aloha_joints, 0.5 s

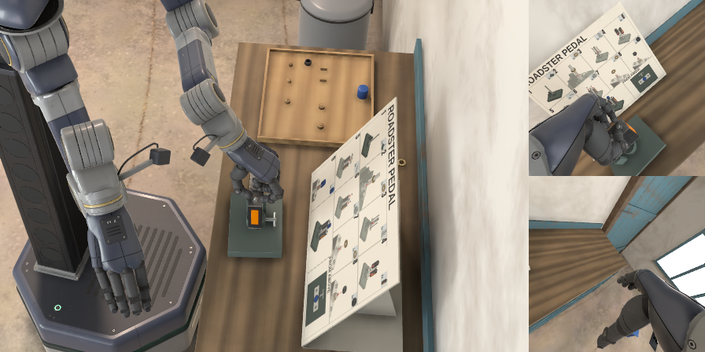R joints 41 33 9 118 -9 -114 -1, 341 -501 312, 0 0 -100, 57 -82 0, 96, tips 15 -12 123, 21 106 124, 4 106 125, -13 107 122, -28 104 102. L joints -28 38 -40 71 -7 -79 67, 462 -177 135, 0 -12 -99, -100 3 0, 5, tips 18 -32 107, 18 -61 108, 7 -43 74, -10 -40 66, -22 -39 59. Torso joints 670. Base. Camera 715 -1166 1524, -14 60 -79, 97 25 1
[-0.496, 0.663, -0.695, 1.237, -0.127, -1.374, 1.170, 0.06, 0.018, -0.032, 0.107, 0.018, -0.061, 0.108, 0.007, -0.043, 0.074, -0.010, -0.040, 0.066, -0.022, -0.039, 0.059, 0.708, 0.584, 0.161, 2.063, -0.154, -1.989, -0.024, 1.00, 0.015, -0.012, 0.123, 0.021, 0.106, 0.124, 0.004, 0.106, 0.125, -0.013, 0.107, 0.122, -0.028, 0.104, 0.102, 0.670, 0.000, 0.000, 0.000]

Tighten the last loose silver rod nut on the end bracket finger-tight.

[-0.496, 0.663, -0.695, 1.237, -0.127, -1.373, 1.170, 0.00, 0.018, -0.035, 0.107, 0.019, -0.052, 0.108, 0.007, -0.043, 0.074, -0.010, -0.040, 0.066, -0.021, -0.039, 0.059, 0.707, 0.584, 0.161, 2.063, -0.154, -1.989, -0.024, 1.00, 0.015, -0.012, 0.123, 0.021, 0.106, 0.124, 0.004, 0.106, 0.125, -0.013, 0.107, 0.122, -0.028, 0.104, 0.102, 0.670, 0.000, 0.000, 0.000]
